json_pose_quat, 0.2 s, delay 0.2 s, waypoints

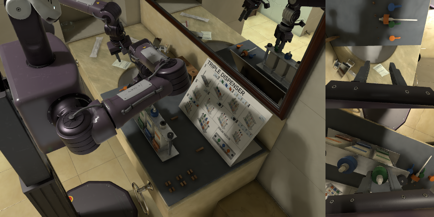R 416 77 177, 0 0 -100, -42 91 0, 35. L 440 357 230, 23 19 -95, -96 19 -20, 46. Base. Camera 31 -716 1080, 35 58 -73, 87 -50 1
{"right": {"position": [0.416, 0.077, 0.177], "rotation": [0.000, 0.216, -0.976, -0.001], "gripper": 0.035}, "left": {"position": [0.440, 0.357, 0.230], "rotation": [0.153, -0.635, 0.757, -0.001], "gripper": 0.046}, "base": [0.000, 0.000, 0.000]}

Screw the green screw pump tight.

{"right": {"position": [0.417, 0.077, 0.177], "rotation": [0.000, 0.217, -0.976, -0.001], "gripper": 0.044}, "left": {"position": [0.440, 0.358, 0.230]}}
